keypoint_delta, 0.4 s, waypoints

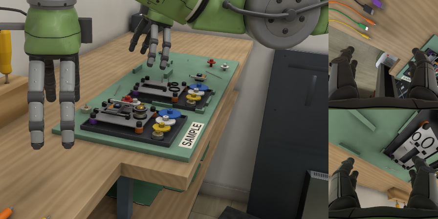R -30 285 1015, -24 97 -10, 38 0 -92, 126, tips 18 -74 146, 18 74 147, -18 74 146, -18 -73 147. L -136 231 498, 0 100 0, -15 0 99, 126, tips 18 74 147, 18 -74 147, -18 -74 147, -18 74 147. Base. Camera 374, 2 40 92, 100 -6 0

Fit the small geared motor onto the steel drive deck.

R501499512500501478509502516t500513500i500488500m500489500r500511500 L500500500 B500500500
